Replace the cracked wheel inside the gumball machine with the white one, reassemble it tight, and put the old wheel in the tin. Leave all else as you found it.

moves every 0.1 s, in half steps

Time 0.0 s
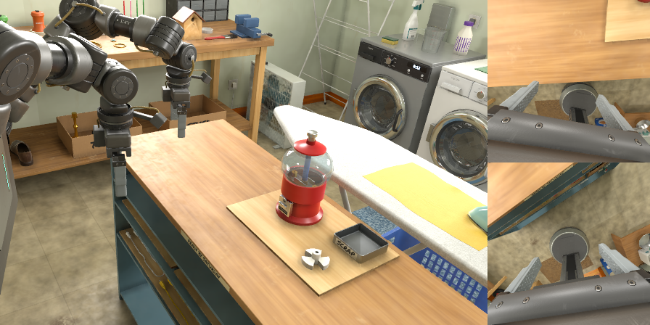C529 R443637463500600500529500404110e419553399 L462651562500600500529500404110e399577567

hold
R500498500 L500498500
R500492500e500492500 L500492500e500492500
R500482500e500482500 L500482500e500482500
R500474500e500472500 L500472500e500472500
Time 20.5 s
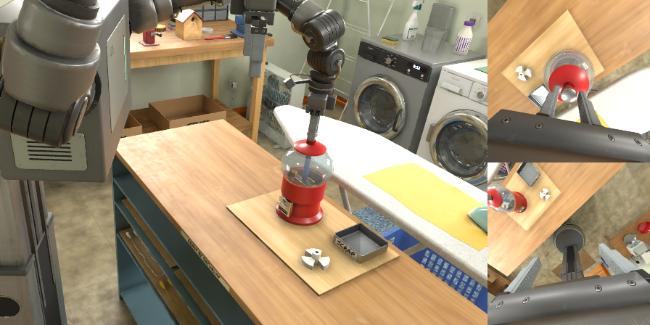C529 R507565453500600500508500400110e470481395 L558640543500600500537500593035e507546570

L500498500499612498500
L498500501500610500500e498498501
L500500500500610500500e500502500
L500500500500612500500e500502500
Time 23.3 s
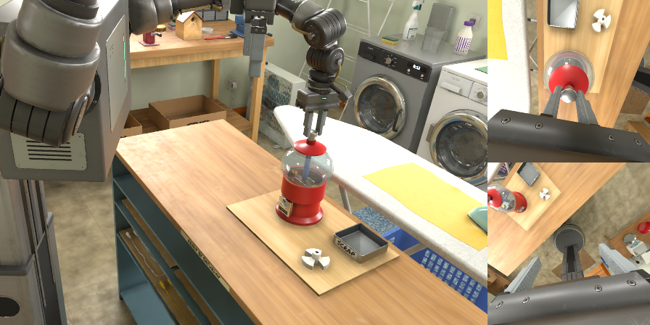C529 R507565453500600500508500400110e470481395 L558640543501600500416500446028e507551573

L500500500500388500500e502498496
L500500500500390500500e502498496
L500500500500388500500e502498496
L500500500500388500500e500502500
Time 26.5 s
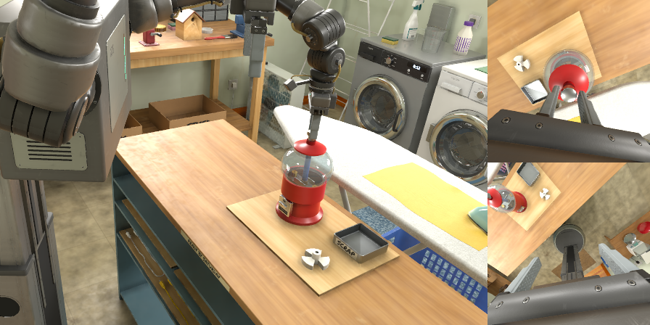C529 R507565453500600500508500400110e470481395 L558640543499600500518500598035e507546570

L500500500500612500500e498500501
L499498498500610500500
L499500498500610500500e498502504
L500498500499612498500e499506506
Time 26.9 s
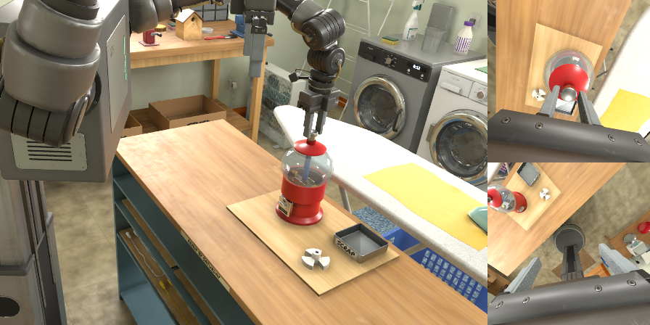C529 R507565452500600500508500400110e470481395 L557640543500600500585500553035e507545570

L498500501500612500500
L500500500500612500500e502498496
L500500500500612500500
L500500500500596500488e500496497
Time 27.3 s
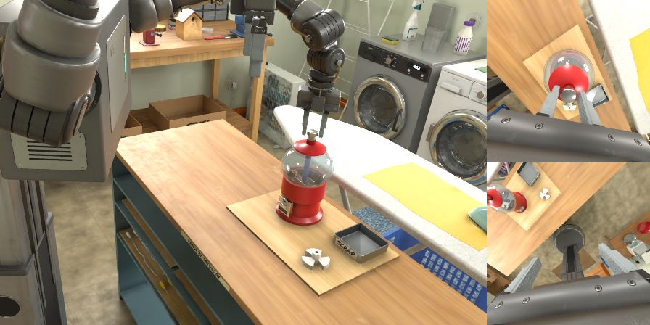C529 R507565453500600500508500400110e470481395 L558640543500600500597500475035e507545570

L500498500500520500500
L500500500500436500500
L500500500500394500500
L500500500500388500500
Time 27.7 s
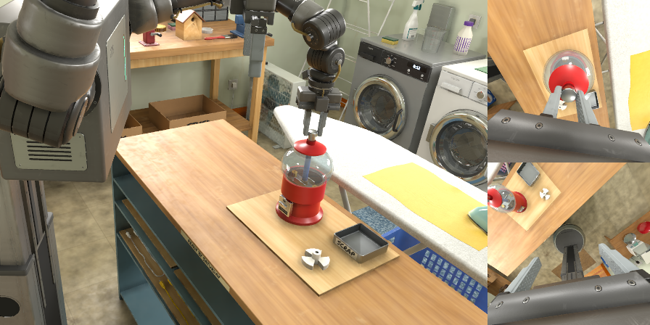C529 R507565453500600500508500400110e470481395 L557640543500600500598500519028e507547571

L500500500500388500500
L500500500500388500500e501516507
L502500499500388500500e500506503
L502500499500388500500e500502500
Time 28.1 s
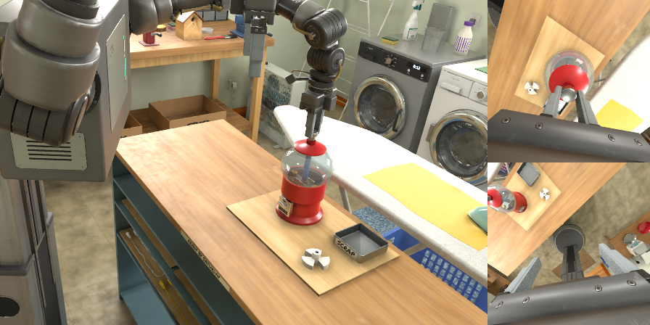C529 R507565453500600500508500400110e470481395 L557640543500600500553500585028e507551572

L502500499500388500500e498498501
L502500499500388500500e500500500
L500500500500388500500e498498501
L500500500500388500500
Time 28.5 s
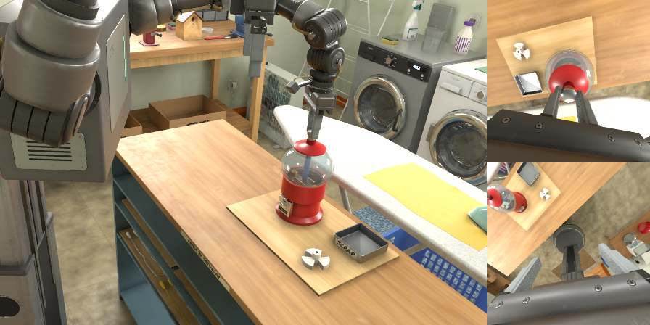C529 R507565453500600500508500400110e470481395 L557640543500600500473500596028e507551572

L500500500500388500500e500498500
L500500500500390500500
L500500500502390499500e500498500
L501500502500388500500e500498500
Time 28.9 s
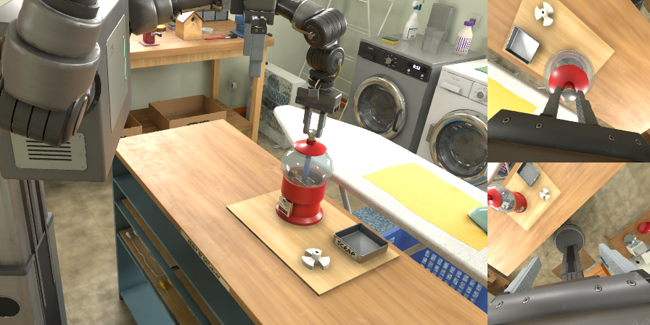C529 R507565453500600500508500400110e470481395 L557640543500600500411500545028e507551573

L500500500500388500500e502498496
L500500500500388500500e500496497
L500500500500388500500e502498496
L500500500500386500500e500500500
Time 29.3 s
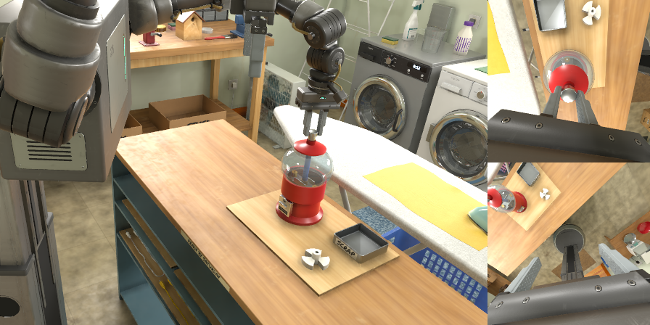C529 R507565453500600500508500400110e470481395 L557639543500600500407500464028e507550572

L500500500500388500500e500502500
L500500500500390500500e500500500
L500500500500388500500e500500500
L500500500500388500500e500500500
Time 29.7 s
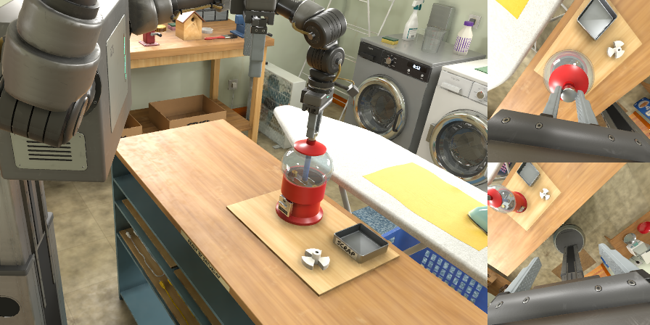C529 R507565453500600500508500400110e470481395 L558639543500600500463500407028e507550572

L500500500500388500500e500502500
L500500500500396500500
L500500500500434500500
L500500500500476500500
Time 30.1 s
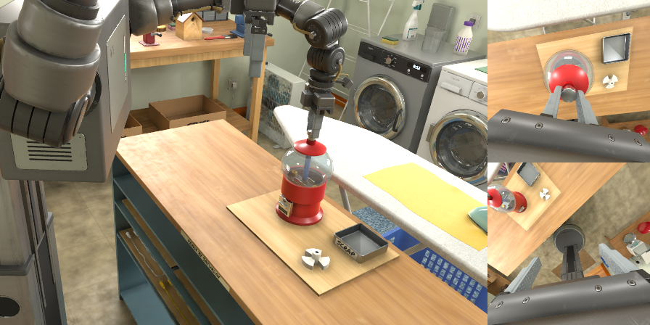C529 R507565453500600500508500400110e470481395 L558639543500600500522500402028e507552573

hold
hold
L500500500500500500510
L500500500500500500507
hold
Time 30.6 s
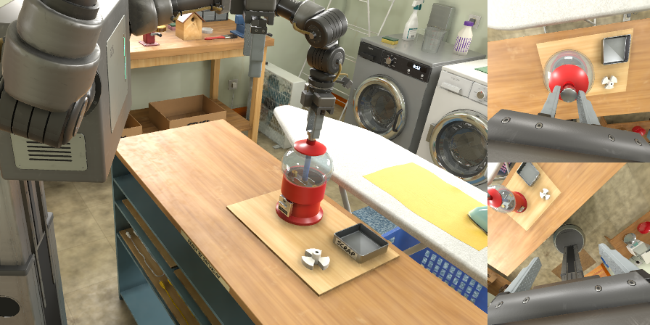C529 R507565453500600500508500400110e470481395 L558639543500600500523500403038e507552573

hold
L500500500500508500500
L500500500500546500500
L500500500500588500500e499480493
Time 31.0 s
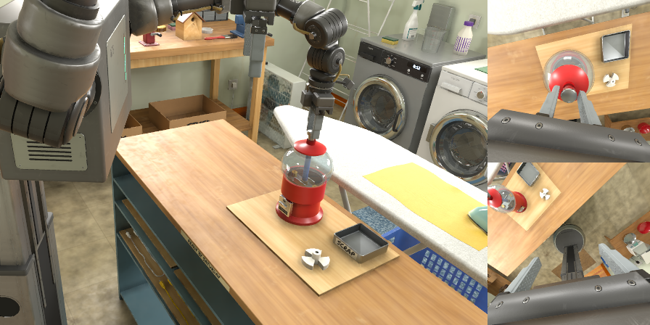C529 R507565453500600500508500400110e470481395 L558640543500600500509500400035e507552572

L499500498500608500500
L499498498500610500500
L499498498500612500500e498476491
L500498500500612500500
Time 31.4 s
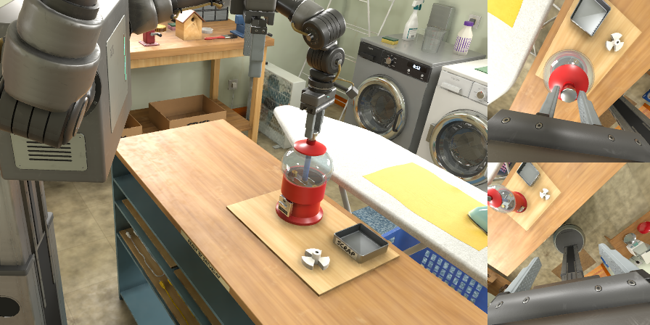C529 R507565453500600500508500400110e470481395 L558639543500600500434500425035e507547571

L500500500500612500500e499488496
L500500500500612500500e500502503
L500500500500610500500
L501500502500612500500e500504503
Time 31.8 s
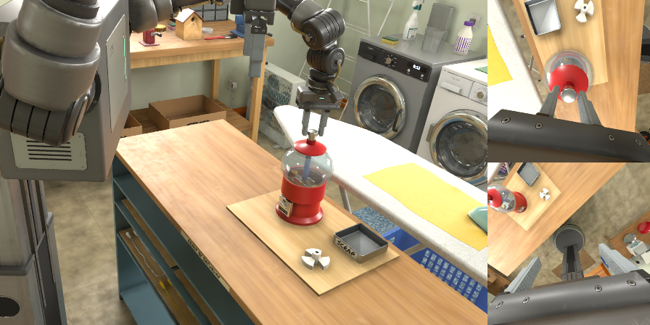C529 R507565453500600500508500400110e470481395 L557640543500600500400500498035e507545570

L500500500500612500500
L500500500500612500500e498500501
L500498500500612500500
L498500501500612500500e500504503
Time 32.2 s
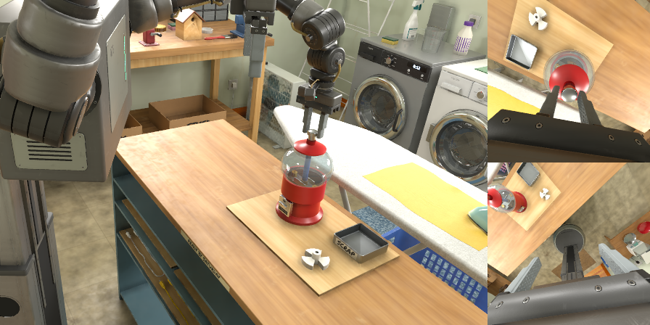C529 R507565453500600500508500400110e470481395 L558640543500600500431500572035e507545570

L499500498500612500500e498506507
L500500500500610500500
L500500500500612500500e498498501
L500500500500612500500
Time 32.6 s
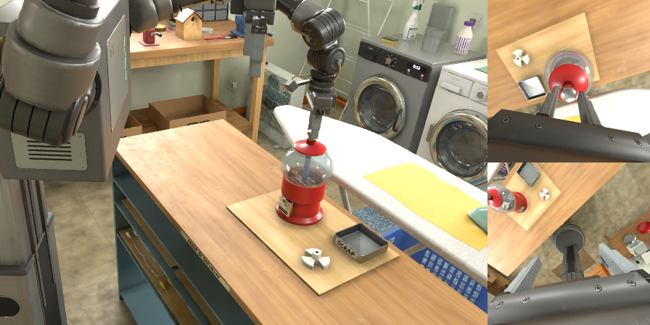C529 R507565453500600500508500400110e470481395 L558639543500600500507500600035e507545570

L500500500500612500500e500504503
L500498500500612500500
L500500500500612500500e500504503
L500498500500612500500e500506503
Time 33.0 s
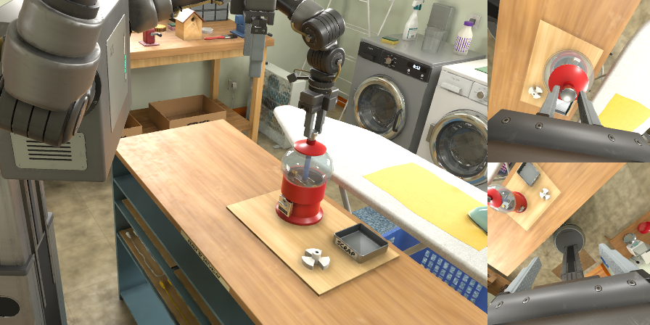C529 R507565453500600500508500400110e470481395 L558639543500600500578500562035e507545570

L500500500500612500500
L500500500500612500500e498498501
L499500498500612500500
L499500498500596500488
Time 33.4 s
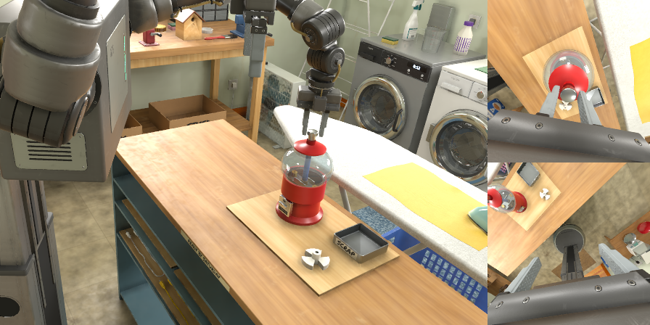C529 R507565453500600500508500400110e470481395 L557640543500600500599500484035e507545570

L500498500500520500500
L500500500500436500500
L500500500498396501500
L500500500498388501500
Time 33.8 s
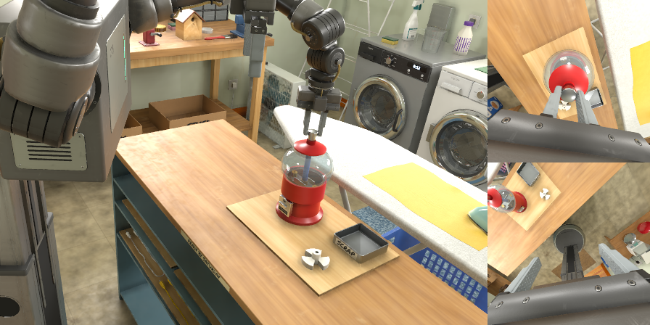C529 R507565453500600500508500400110e470481395 L557639543500600500600500508028e507547571

L500500500500386500500
L500500500500386500500
L500500500500388500500e499510506
L500500500500390500500e502502499
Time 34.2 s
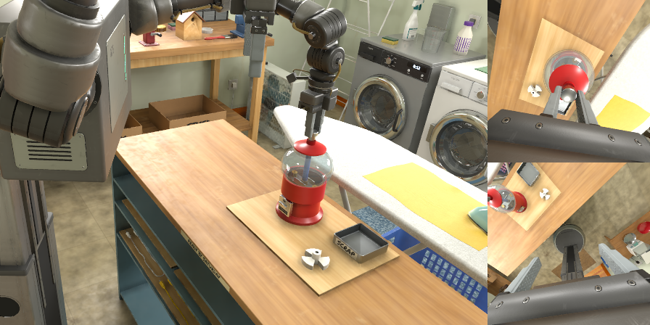C529 R507565453500600500508500400110e470481395 L557639543500600500561500579028e507551572

L500500500500390500500e502498496
L500500500500386500500
L500500500500388500500e500500500
L500500500500388500500e500498500
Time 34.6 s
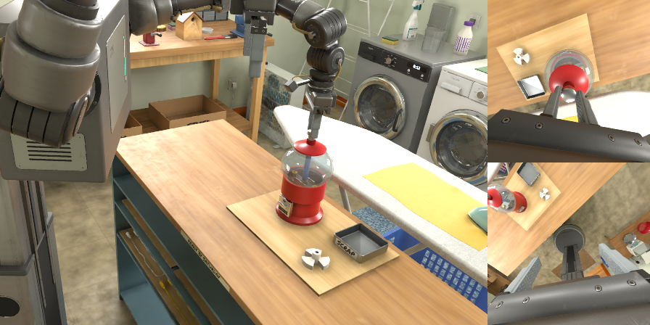C529 R507565453500600500508500400110e470481395 L557639543500600500483500599028e507551573

L500500500500388500500e502496496
L500500500500388500500
L500500500500388500500e500500500
L500500500500386500500e500494497
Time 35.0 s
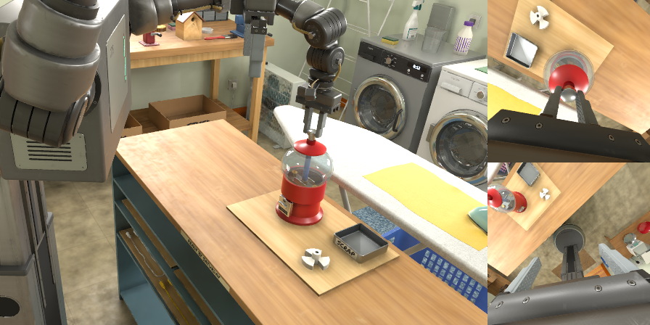C529 R507565453500600500508500400110e470481395 L557639543500600500416500554028e507551573

L500500500500388500500e500494497
L500500500500388500500e498498501
L500500500500388500500e500502500
L500500500500388500500e500500500
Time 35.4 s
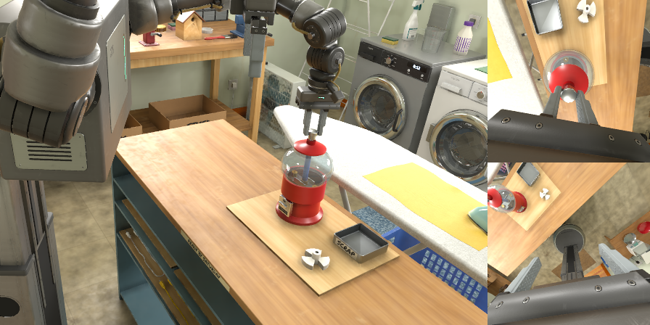C529 R507565453500600500508500400110e470481395 L557639543500600500403500474028e507550572

L500500500500390500500e500500500
L500500500500388500500e500500500
L500500500500386500500e500502500
L500500500500388500500e500500500
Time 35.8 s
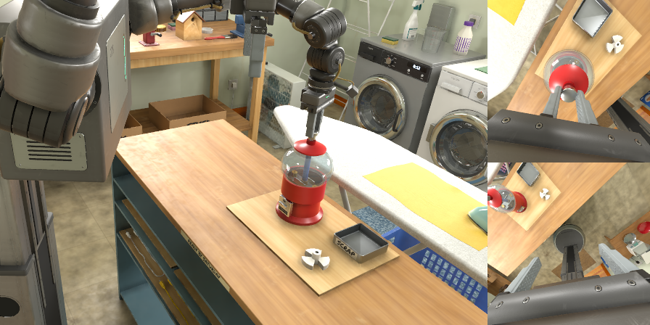C529 R507565453500600500508500400110e470481395 L557639543500600500454500411028e507550572

L500500500500390500500e500500500
L500500500500396500500
L500500500500434500500
hold
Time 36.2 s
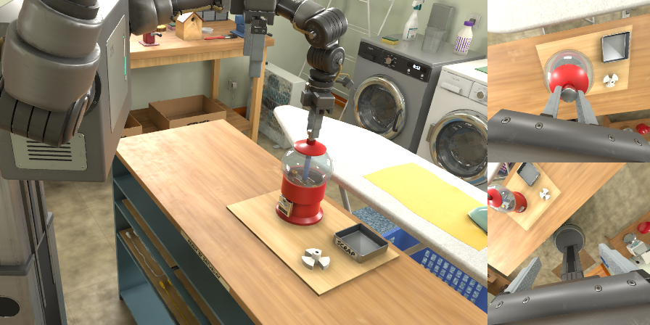C529 R507565453500600500508500400110e470481395 L557639543500600500521500402028e507552573

hold
L500500500500500500500
L500500500500500500510
L500500500500500500507
hold
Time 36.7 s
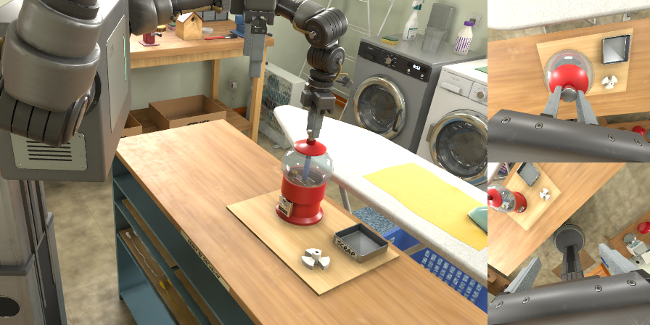C529 R507565453500600500508500400110e470481395 L557639543500600500523500403032e507552573

hold
L500500500500508500500
L500500500500546500500
L500500500500586500500e499480493
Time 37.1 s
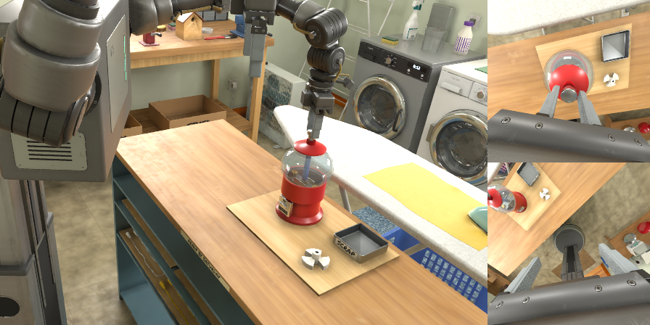C529 R507565453500600500508500400110e470481395 L558639543500600500508500400035e507552572

L499500498500604500500
L499498498500608500500
L499498498500608500500
L500498500500608500500
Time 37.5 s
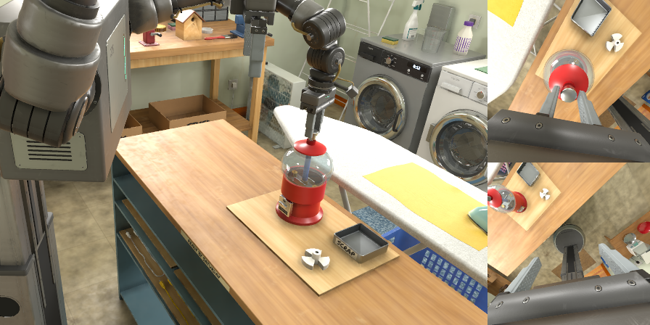C529 R507565453500600500508500400110e470481395 L557639543500600500435500424035e507547571

L500500500500608500500
L500500500500610500500e497492500
L500500500500608500500e498500501
L500500500500610500500e500504503
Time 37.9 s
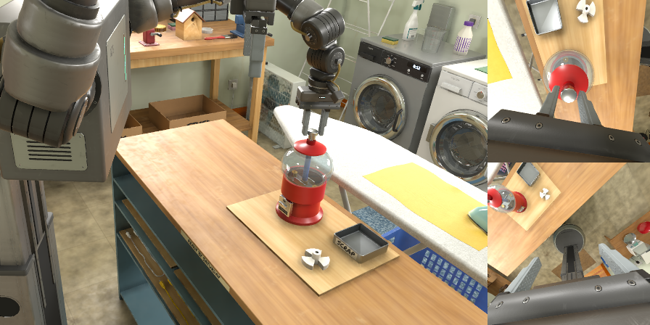C529 R507565453500600500508500400110e470481395 L557639543500600500400500495035e507545570

L500500500500610500500
L501500502500610500500e498502504
L500500500500608500500
L500500500500610500500e498502504
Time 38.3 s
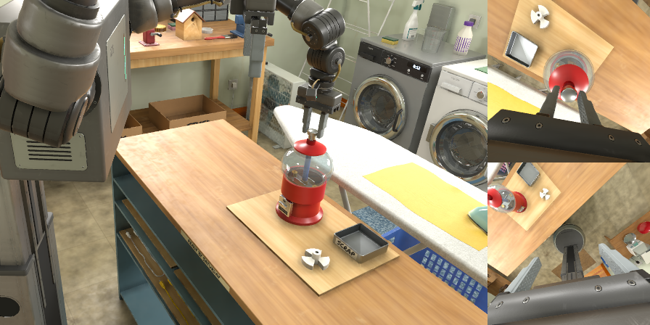C529 R507565453500600500508500400110e470481395 L557639543500600500427500569035e507545570

L500498500500610500500
L500500500500608500500e498504504
L500498500500610500500
L500500500500610500500e500500500
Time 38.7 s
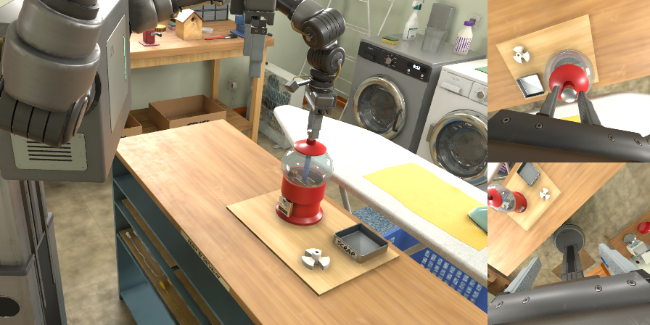C529 R507565453500600500508500400110e470481395 L557639543500600500500500600035e507545570

L500498500500608500500e500502503
L499502498500610500500
L500500500500610500500e500500500
L500498500500610500500
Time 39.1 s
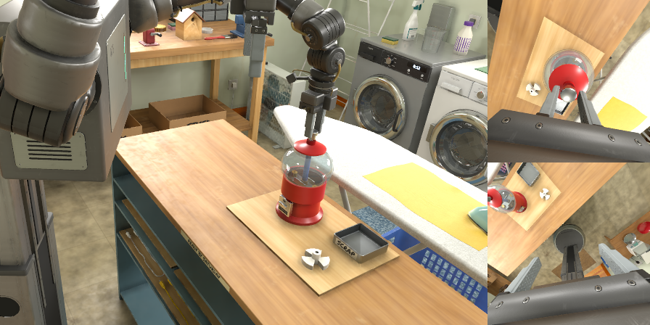C529 R507565453500600500508500400110e470481395 L558639543500600500573500569035e507545570

L500500500500610500500e500504503
L500500500500594500488
L498500501500518500500
L500498500500438500500
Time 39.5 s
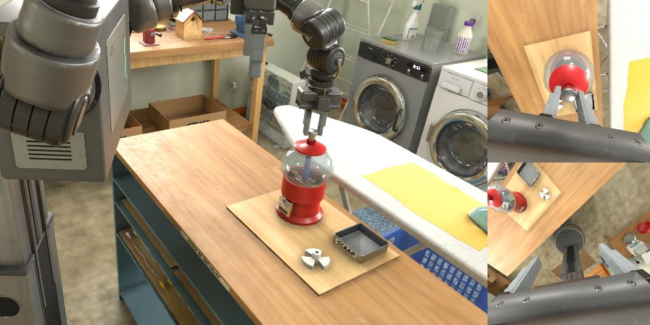C529 R507565453500600500508500400110e470481395 L557639543500600500598500521028e507545570

L502498499500398500500
L502498499500390500500
L502498499499390498500
L502498499499390498500e498508507
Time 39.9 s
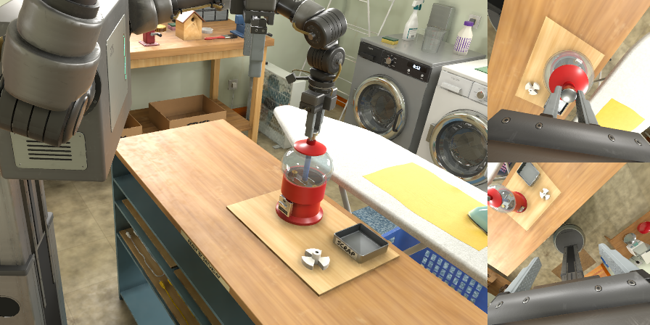C529 R507565453500600500508500400110e470481395 L557639543500600500555500584028e507550572

L502498499500390500500
L500498500500392500500e500498500
L500498500500392500500
L500498500500390500500e500494497
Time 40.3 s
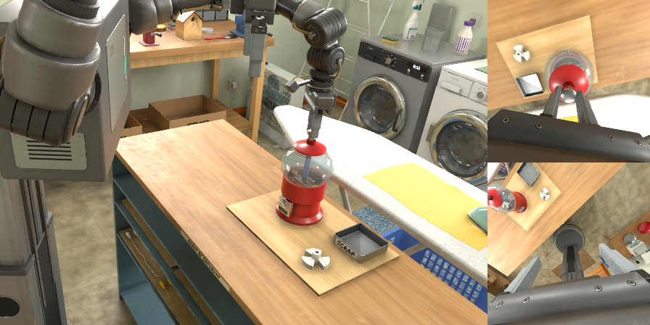C529 R507565453500600500508500400110e470481395 L557639543500600500477500597028e507551572

L500498500500388500500
L500498500500392500500e500494497
L500498500500392500500
L500498500502390499500e498496501
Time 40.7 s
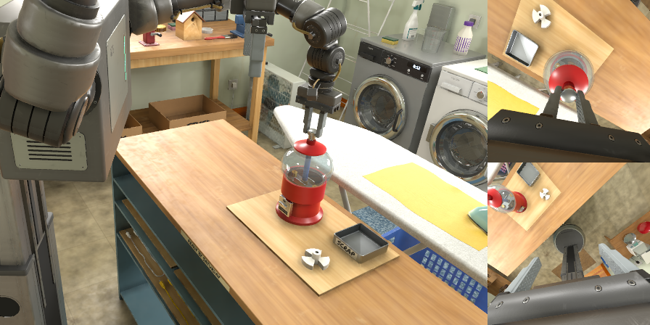C529 R507565453500600500508500400110e470481395 L557639543500600500413500550028e507551572

L501498502500390500500
L500498500500390500500e500496497
L500498500500390500500
L500498500500392500500e500494497
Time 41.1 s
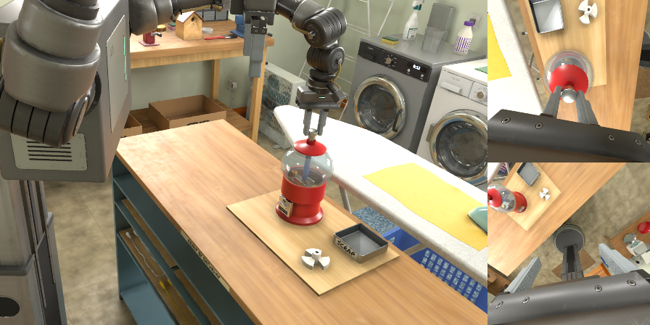C529 R507565453500600500508500400110e470481395 L557639543500600500404500471028e507551573

L500498500500390500500
L500498500500392500500e502496496
L500498500500390500500
L500498500500390500500e500494497
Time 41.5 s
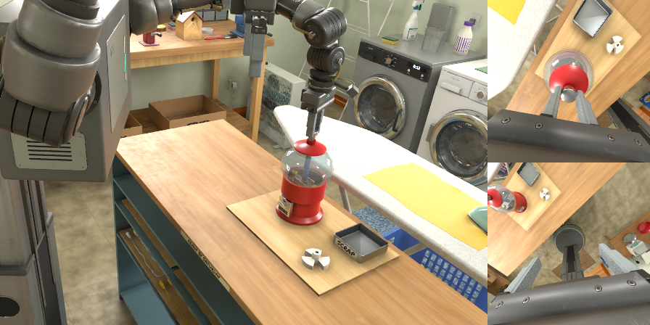C529 R507565453500600500508500400110e470481395 L558639543500600500455500411028e507551572

L498500501500390500500
L500500500500398500500e501508502
L500502500500436500500
L500500500500476500500
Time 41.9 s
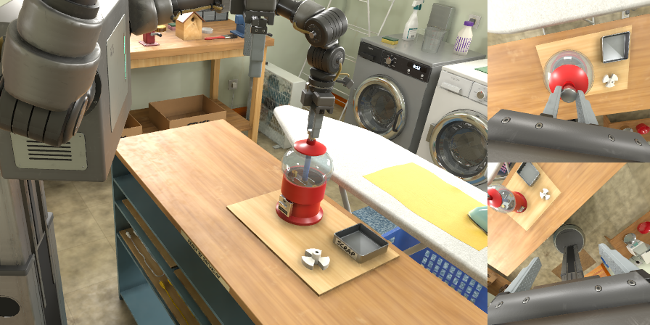C529 R507565453500600500508500400110e470481395 L558639543500600500521500402028e507552573

hold
hold
L500496500
L500492500
L499488498
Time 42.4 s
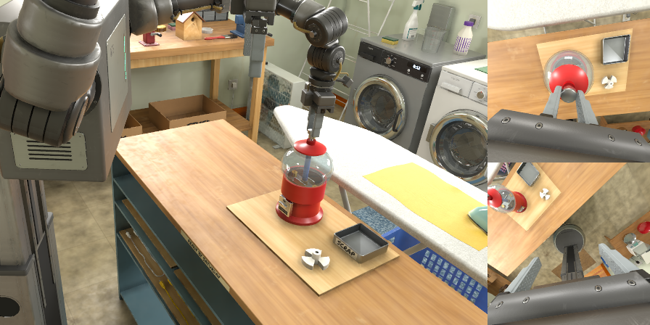C529 R507565453500600500508500400110e470481395 L558638543500600500523500403028e507552573

L499490498e497484497
L498494501
hold
hold
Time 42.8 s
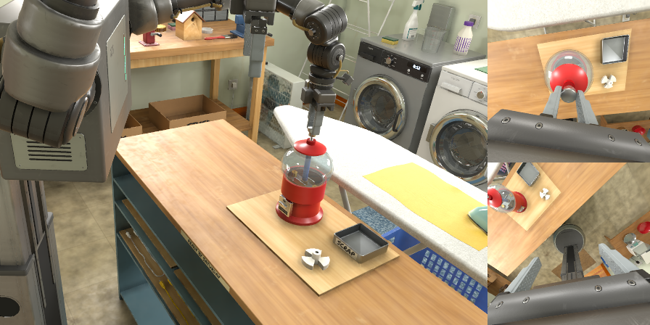C529 R507565453500600500508500400110e470481395 L557637543500600500522500403028e507549572

hold
hold
L500488500
L500478503
L492482519500504500500
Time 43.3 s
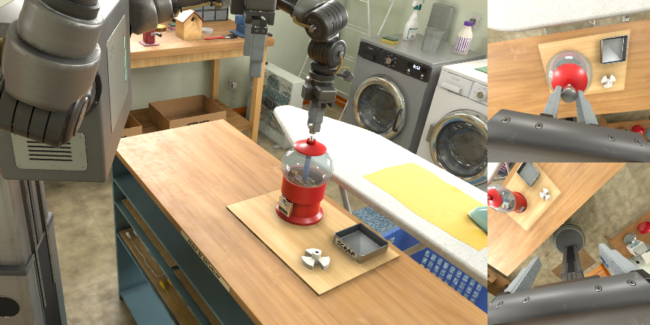C529 R507565453500600500508500400110e470481395 L557634544500600500522500402028e506548573

L485494538500510500500
L478512559500516500500
L474526573500518500500
L472536574500518500500
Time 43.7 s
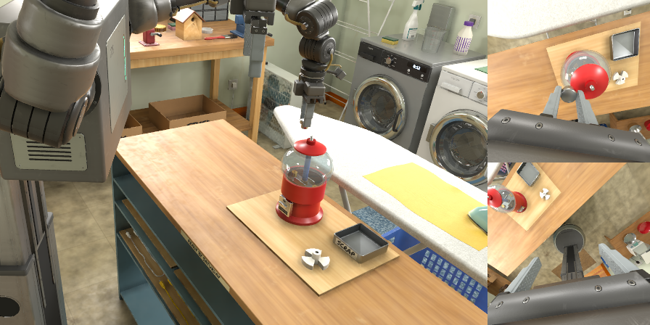C529 R507565453500600500508500400110e470481395 L553638557500600500511500401028e501549582

L476542569500520500500e471516547
L480552560500520500500e478520536
L479564553500520500500
L481578546500522500500
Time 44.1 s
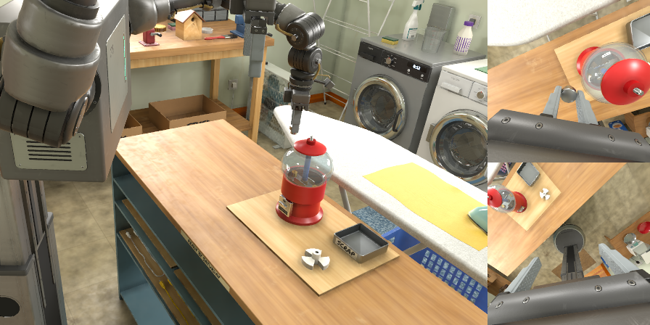C529 R507565452500600500508500400110e470481395 L548650570500600500495500400028e496554590

L486588543500524500500
L487598539500524500500
L488602533502524499500
L487606531502524499500
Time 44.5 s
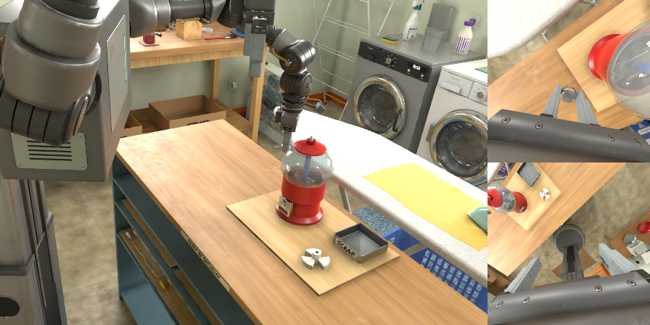C529 R507565453500600500508500400110e470481395 L545672578500600500477500403028e496567593

L490602529502524499500
L489596527500522500500
L490586526500520500500e497564493
L494568521499516498500e490558498
